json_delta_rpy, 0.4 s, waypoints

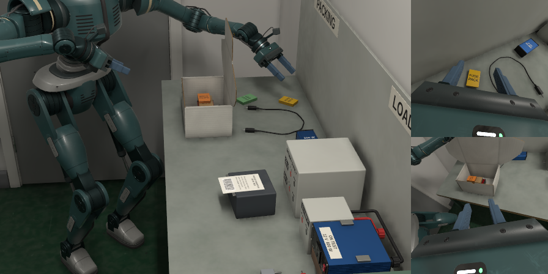R 370 -110 272, 21 79 -58, 97 -25 0, 40. L 554 487 115, 81 12 -57, 14 -99 0, 68. Base. Camera 1735 -1142 1013, -60 62 -50, 72 70 0

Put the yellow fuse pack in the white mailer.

{"right": {"position": {"x": 0.1, "y": 0.1, "z": 0.0}}, "left": {"position": {"x": 3.5, "y": 2.0, "z": -40.7}, "grip": 0.56}, "base": {"forward": 0.0, "left": 0.1, "turn_left": 0.0}}
